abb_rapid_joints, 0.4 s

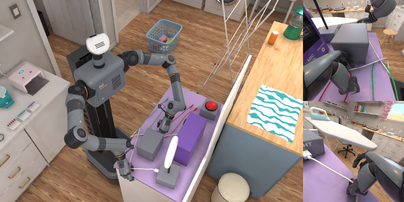R joints 84 59 -120 113 -158 64 -15, 517 -224 856, 36 24 -90, 64 -77 5, 21, tips 18 21 108, 26 72 109, 6 44 75, -13 40 67. L joints 37 65 -62 96 -74 50 160, 428 116 890, -46 -17 -87, -62 76 19, 15, tips 17 -24 107, 26 -67 109, 6 -44 75, -13 -40 67. Torso joints 726. Base. Camera 1040 -644 2421, -41 47 -78, 75 67 1
T_ROB_R: MoveAbsJ [83.7,59.3,-119.6,112.7,-157.7,63.6,-14.7], vmax, fine, tool0;
T_ROB_R: g_MoveTo 20.5;
T_ROB_R: Set_thumb [18.1,20.8,108.0];
T_ROB_R: Set_index [26.3,72.0,108.7];
T_ROB_R: Set_middle [5.6,43.7,74.5];
T_ROB_R: Set_ring [-13.1,39.9,66.5];
T_ROB_L: MoveAbsJ [37.0,64.7,-62.1,95.6,-74.4,49.6,160.1], vmax, fine, tool0;
T_ROB_L: g_MoveTo 14.7;
T_ROB_L: Set_thumb [17.1,-23.9,107.0];
T_ROB_L: Set_index [25.8,-66.7,108.6];
T_ROB_L: Set_middle [5.6,-43.7,75.1];
T_ROB_L: Set_ring [-13.1,-40.1,66.7];
Set_torso [726.1];
Set_base [0.0,0.0,0.0];

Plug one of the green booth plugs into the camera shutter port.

T_ROB_R: MoveAbsJ [83.7,59.8,-119.8,112.8,-158.1,63.1,-14.6], vmax, fine, tool0;
T_ROB_R: g_MoveTo 20.8;
T_ROB_R: Set_thumb [16.4,20.5,107.4];
T_ROB_R: Set_index [26.7,72.0,108.7];
T_ROB_R: Set_middle [5.6,43.5,74.3];
T_ROB_R: Set_ring [-13.1,39.9,66.6];
T_ROB_L: MoveAbsJ [38.9,62.8,-63.0,95.4,-75.9,50.1,161.9], vmax, fine, tool0;
T_ROB_L: g_MoveTo 18.9;
T_ROB_L: Set_index [26.8,-75.1,109.4];
T_ROB_L: Set_middle [5.6,-43.7,75.2];
T_ROB_L: Set_ring [-13.1,-40.8,66.5];
